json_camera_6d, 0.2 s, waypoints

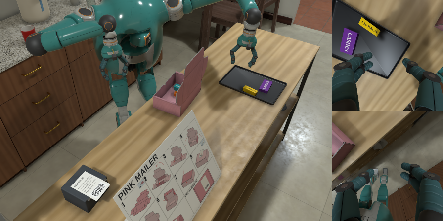R -229 -160 1394, 5 84 55, -94 22 -26, 60, tips 0 -39 146, 12 38 147, -12 38 147. L 379 -243 1547, -7 79 61, -98 -15 8, 67, tips 0 42 146, 12 -41 147, -12 -42 146. Base. Camera 995, 0 -74 -68
{"right": {"position": [-0.229, -0.160, 1.394], "rotation": [0.336, 0.503, -0.796, -0.941, 0.220, -0.257], "gripper": 0.060, "thumb": [0.000, -0.039, 0.146], "index": [0.012, 0.038, 0.147], "middle": [-0.012, 0.038, 0.147]}, "left": {"position": [0.379, -0.243, 1.547], "rotation": [-0.158, 0.592, -0.790, -0.985, -0.153, 0.083], "gripper": 0.067, "thumb": [0.000, 0.042, 0.146], "index": [0.012, -0.041, 0.147], "middle": [-0.012, -0.042, 0.146]}, "base": [0.000, 0.000, 0.000]}

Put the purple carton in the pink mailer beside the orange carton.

{"right": {"position": [-0.229, -0.160, 1.394], "rotation": [0.336, 0.504, -0.796, -0.941, 0.220, -0.258], "gripper": 0.060, "thumb": [0.000, -0.039, 0.145], "index": [0.012, 0.038, 0.147], "middle": [-0.012, 0.038, 0.147]}, "left": {"position": [0.426, -0.225, 1.544], "rotation": [-0.285, 0.551, -0.784, -0.955, -0.233, 0.184], "gripper": 0.067, "thumb": [0.000, 0.042, 0.146], "index": [0.012, -0.042, 0.147], "middle": [-0.012, -0.042, 0.146]}, "base": [0.000, 0.000, 0.000]}
